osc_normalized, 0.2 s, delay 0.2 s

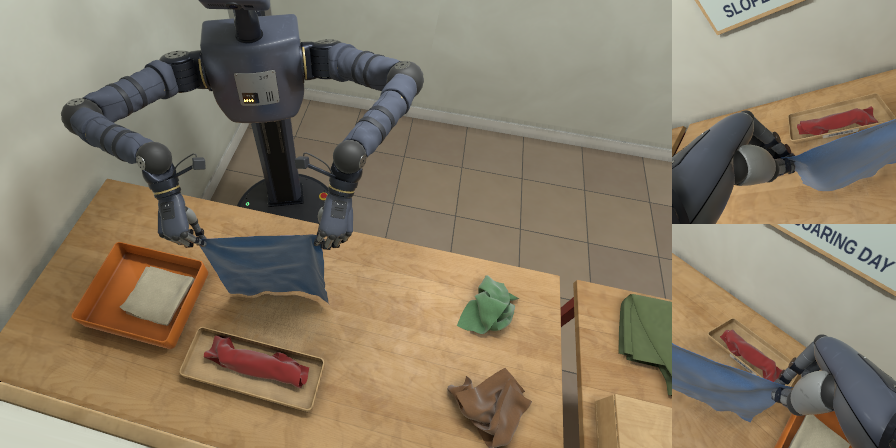R 645 -146 328, 4 29 -96, 99 -12 1, 0, tips 15 39 125, 17 53 126, 6 45 63, -10 43 56, -22 42 51. L 677 140 329, -3 -30 -95, -99 11 0, 0, tips 15 -44 125, 21 -53 126, 4 -49 126, -13 -47 121, -28 -48 110. Base. Camera 1196 131 1219, -53 5 -85, 11 99 -1

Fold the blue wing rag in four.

[0.000, 0.000, 0.000, 0.000, 0.000, 0.000, 1.00, 0.000, 0.000, 0.000, 0.000, 0.000, 0.000, 0.000, 0.000, 0.000, 0.000, 0.000, 0.000, 0.000, 0.000, 0.000, 0.000, 0.000, 0.000, 0.000, 0.000, 0.000, 1.00, 0.000, 0.000, 0.000, 0.000, 0.000, 0.000, 0.000, 0.000, 0.000, 0.000, 0.000, 0.000, 0.000, 0.000, 0.000, 0.000, 0.000, 0.000]
